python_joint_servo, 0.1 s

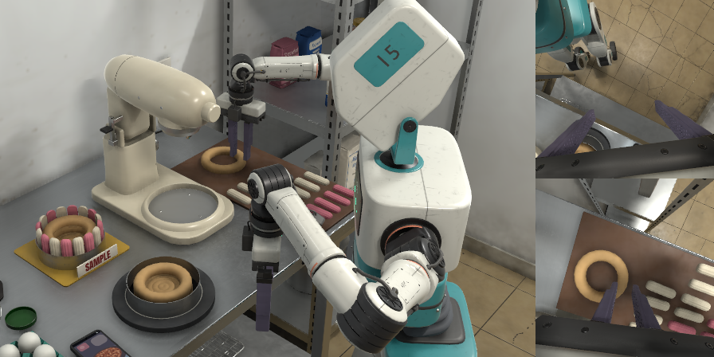R joints 119 75 -118 88 -82 91 -55, 436 -495 60, 0 1 -100, -92 40 1, 31. L joints 139 64 -107 122 -58 102 -122, 325 275 202, 0 0 -100, 0 100 0, 128. Torso joints 351. Camera 288 1427 1204, 3 -84 -54, -100 -6 3
right.servo_j([2.077, 1.313, -2.056, 1.544, -1.440, 1.584, -0.955])
right.gripper.move(0.031)
left.servo_j([2.423, 1.119, -1.869, 2.123, -1.015, 1.785, -2.132])
left.gripper.move(0.128)
torso.move(0.351)

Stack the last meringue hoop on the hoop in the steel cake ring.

right.servo_j([2.067, 1.305, -2.054, 1.509, -1.444, 1.576, -0.966])
